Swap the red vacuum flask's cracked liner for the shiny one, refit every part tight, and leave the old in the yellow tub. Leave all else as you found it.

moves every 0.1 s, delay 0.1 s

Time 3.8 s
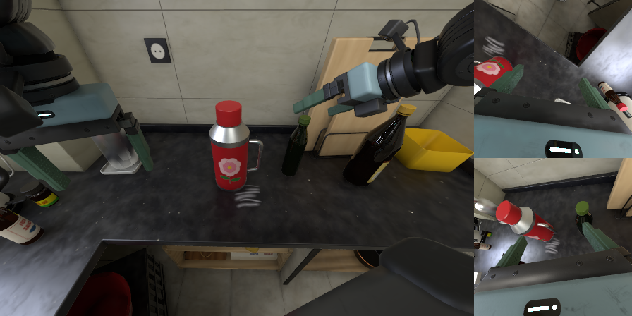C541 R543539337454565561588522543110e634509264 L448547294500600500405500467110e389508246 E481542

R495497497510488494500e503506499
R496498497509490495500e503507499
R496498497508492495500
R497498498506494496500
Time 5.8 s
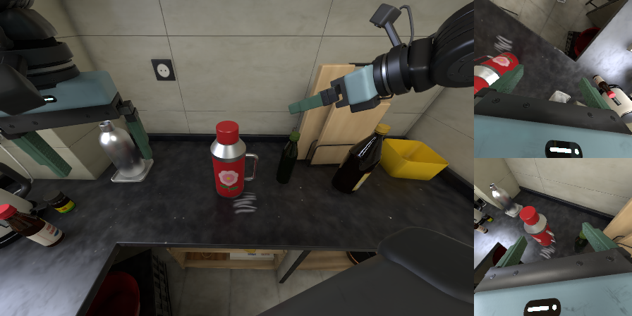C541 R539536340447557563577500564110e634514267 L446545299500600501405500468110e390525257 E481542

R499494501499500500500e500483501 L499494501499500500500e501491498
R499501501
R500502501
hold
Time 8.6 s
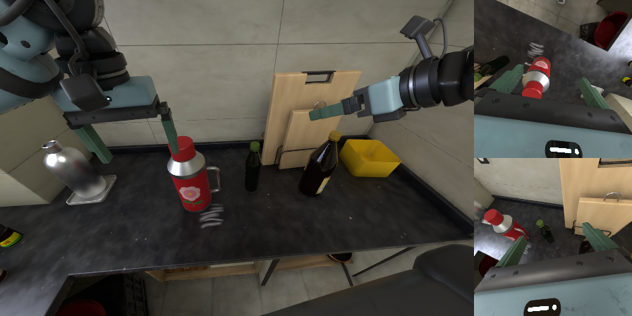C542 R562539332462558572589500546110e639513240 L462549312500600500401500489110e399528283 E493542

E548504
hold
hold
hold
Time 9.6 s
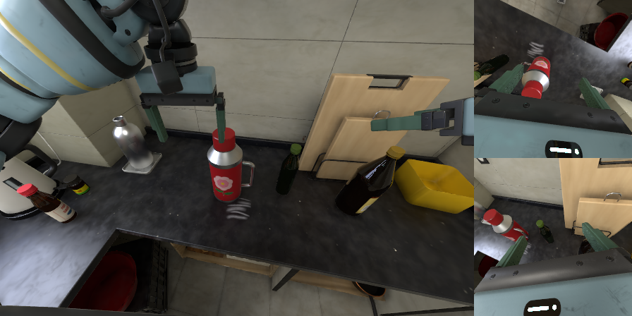C543 R578541321475558578595500531102e639514217 L477549319500600500400500500107e409526298 E503543

R509542506505499502483 L513511533500466499496e512475496
R507540505505500501500 L511511530500468499500e517486501
R504532504504500501500 L509509525501473500500e516499504
R504528503503499501485e501573501 L508508523501476500496e517503505
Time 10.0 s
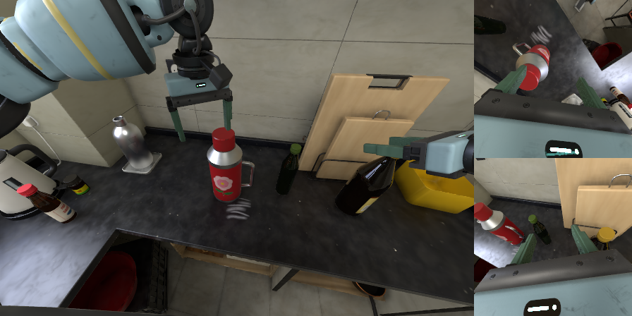C543 R581558323472551581595500532070e644534218 L481553331500600499411500455099e414517297 E503543

R506535504504499501500e495580497 L510511526500472500500e520503505
R509544505505500502483 L513512531500466500497
R507545505505500502500 L513510531501467500500
R502543505505500502497e491531489 L510509526501472500500
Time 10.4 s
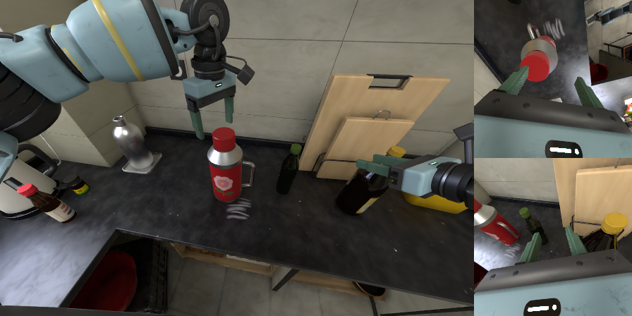C543 R583573325470545584594500534041e642564216 L486558343500600499438499421092e424519300 E503543

R490536505505500501500e489530498 L506506516501483500500
R475528505503501501500 L502503506501494500500
R462519505502502501500
R454515505502503501500e465558522 L499500500500500500500
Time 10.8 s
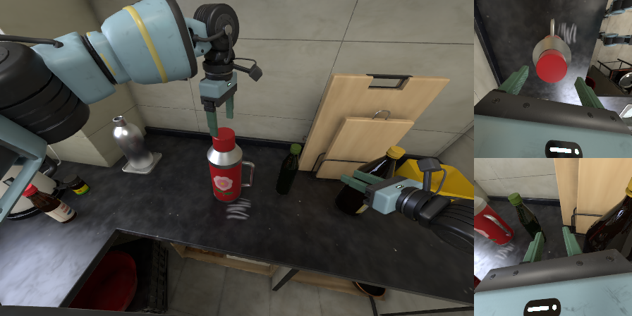C543 R579589328469539587594500533038e637579215 L489560350500600500462500407092e431520301 E503543

R450513505502503501500e458557524
R450512506502502501500e454550523
R451512505502502500500e452543521
R451513505501503500500e450537518
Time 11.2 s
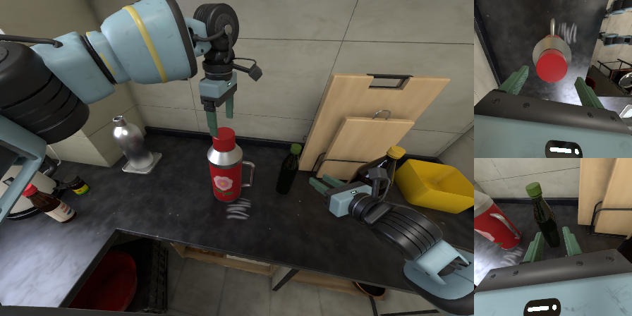C543 R556595330473535589596500529038e614608227 L489560350500600500462500407092e431520301 E503543

R450512505501503501500e448532515
R451512505502502501500e448527511
R451514504501502500500e449524508
R452513504502502500500e449519507
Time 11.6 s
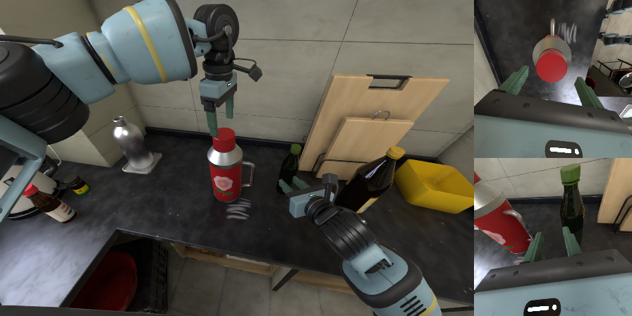C543 R538600333476533591597500526038e597618232 L489560350500600500462500407092e431520301 E503543

R457510504502502500500e456513504
R465509503501502501500
R479505502
R492503500
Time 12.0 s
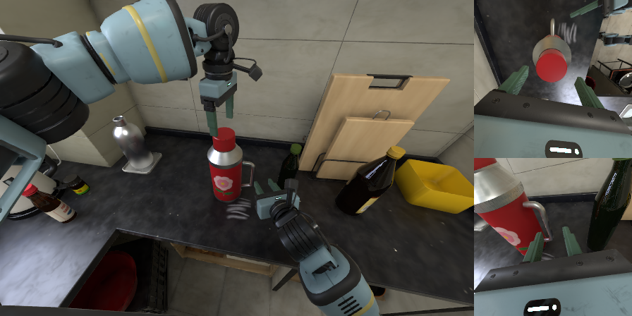C543 R519605335479531593597500522038e578624234 L489560350500600500462500407092e431520301 E503543

R499500500
hold
hold
L500506501
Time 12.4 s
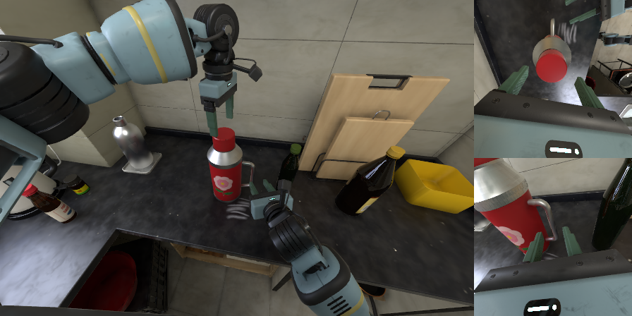C543 R517605335479531593597500522038e576624234 L489560350500600500462500407092e431520301 E503543

L500513501
L500519502
L501523502
L501524501
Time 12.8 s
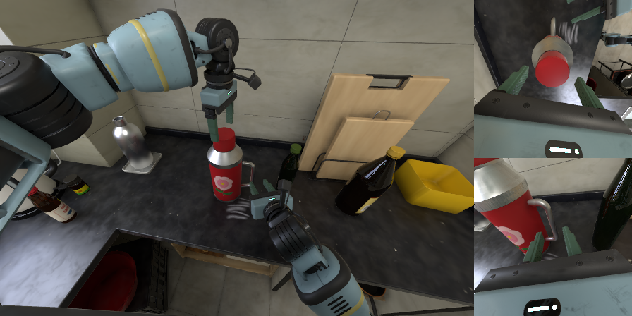C543 R517605335479531593597500522038e576624234 L489566351500600500462500407092e430522302 E503543

L500522501
L499519500
L500515500
L500509500
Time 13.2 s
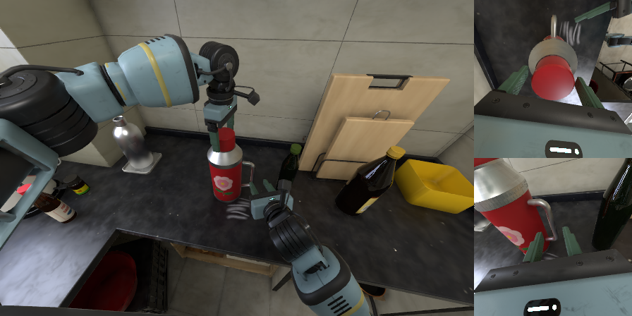C543 R517605335479531593597500522038e576624234 L489576351500600500462500407092e429528303 E503543

hold
hold
L500500500500500500460
L500500500500500500460
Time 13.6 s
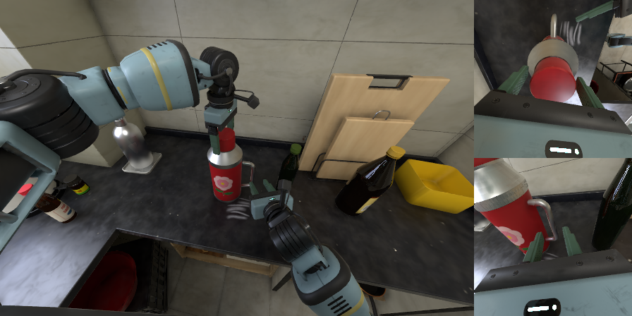C543 R517605335479531593597500522038e576624234 L489577351500600500462500407090e429528303 E503543

L500500500500500500460
L500500500500500500490
L500500499500500500490
L500499500500500500490
L500498500
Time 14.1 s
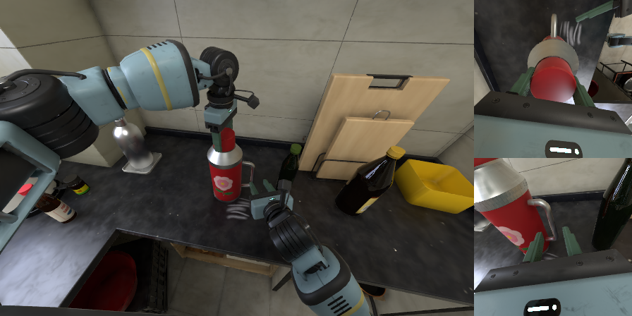C543 R517605335479531593597500522038e576624234 L489577351500600500462500407068e429528303 E503543

R500500500 L500495500
L500491500
hold
L500498500
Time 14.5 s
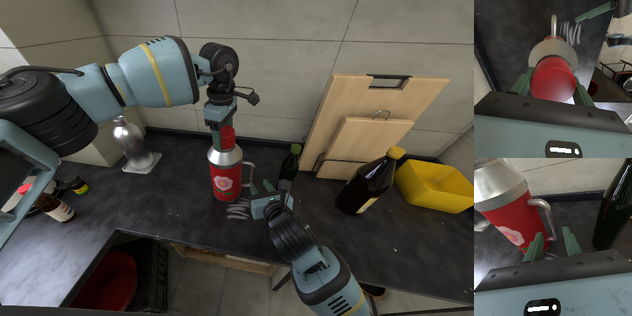C543 R517605335479531593597500522038e576624234 L489575351500600500462500407068e429527303 E503543

hold
hold
L500493500
L500485500
L498479499
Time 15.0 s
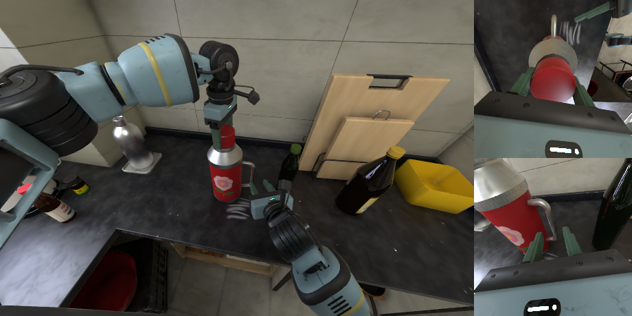C543 R517605335479531593597500522038e576624234 L489573351500600500462500407068e430526302 E503543

L492479496
L480483492
L468490487
L459498483
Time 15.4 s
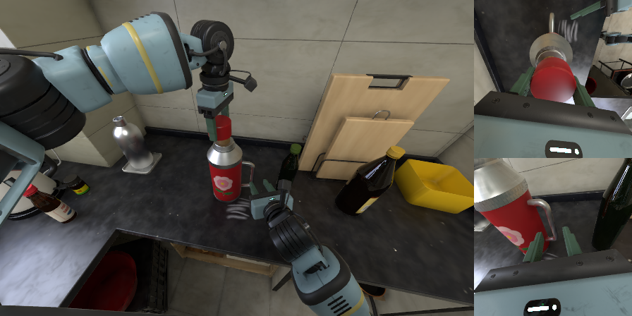C543 R517605335479531593597500522038e576624234 L485565349500600500462500407068e425523301 E503543

L457506480e452499487
L465519479e458506488
L477531480
L488544481499500500500
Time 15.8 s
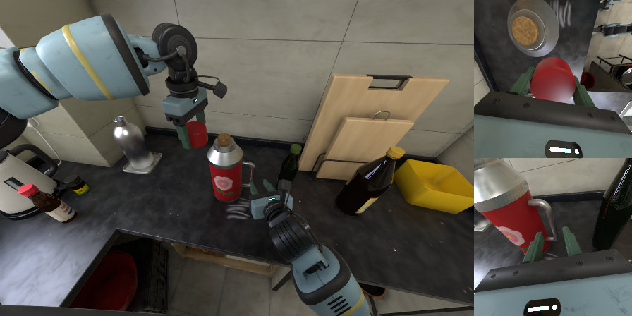C543 R517606335479531593597500522038e576624234 L468568341500600501462501407068e406523297 E503543

L495549481
L498552481
L498552481e488521497
L498552481
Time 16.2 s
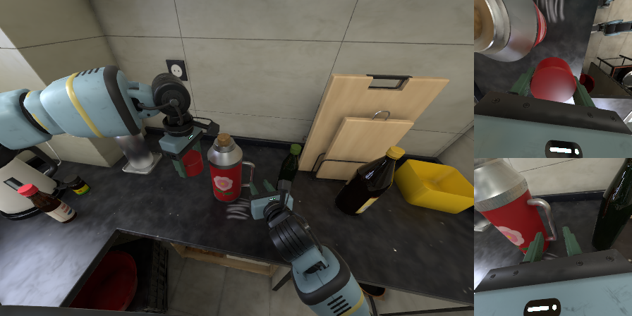C543 R517606335479531593597500522038e576624234 L465592332500600500462500407068e396536295 E503543

L497552481
L497552481
L497552481
L498551481e497523498
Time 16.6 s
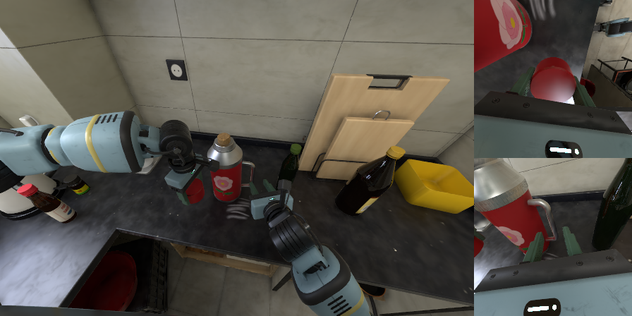C543 R517605335479531593597500522038e576624234 L463612325500600500462500407068e394544294 E503543

L498548483e499521498
L499541487e500520498
L499533492e501516499
L499524496
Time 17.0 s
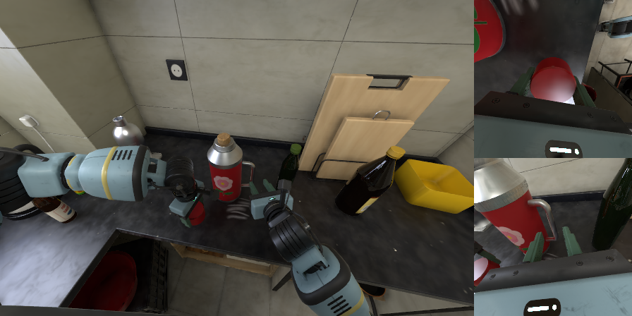C543 R517605335479531593597500522038e576624234 L462632318500600500462500407068e393553293 E503543

L500515499500500499516
L500507500
L500502500500500500500
hold
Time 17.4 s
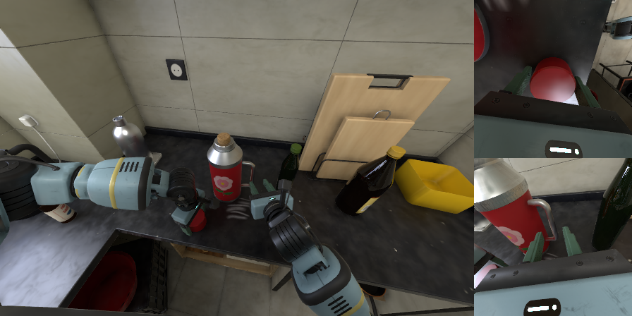C543 R517605335479531593597500522038e576624234 L462640317500600500462500407085e394557293 E503543

L500500500
hold
hold
L500493500
L500486500
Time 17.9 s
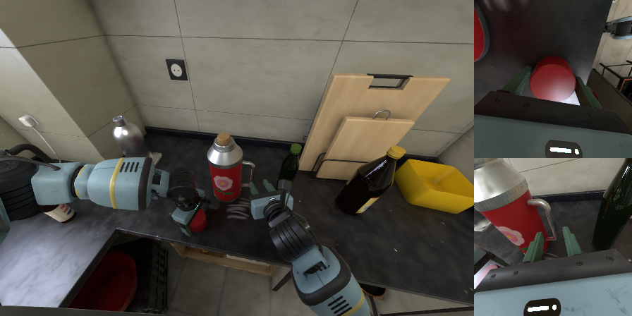C543 R517605335479531593597500522038e576624234 L462639317500600500462500407084e394556293 E503543

L500479500
L500475501500500500497
L501470505
L501466508500500500496
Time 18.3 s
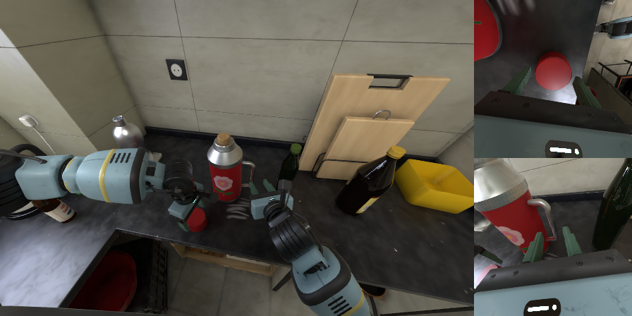C543 R517605335479531593597500522038e576624234 L462630317500600501463501407081e392553292 E503543

L502459513
L502454517499500501497e504475503
L503452519e505473503
L503452520500500500497e507476503
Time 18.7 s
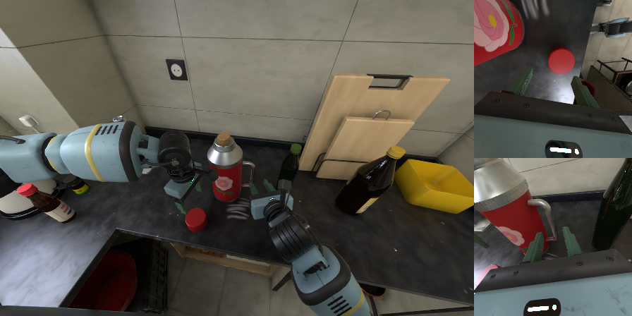C543 R517605335479531593597500522038e576624234 L463611323500600500463500407077e393544293 E503543

L503452520e506479502
L503451520500500500497e508478502
L503452519e511479503
L503452520500500500497e513478503
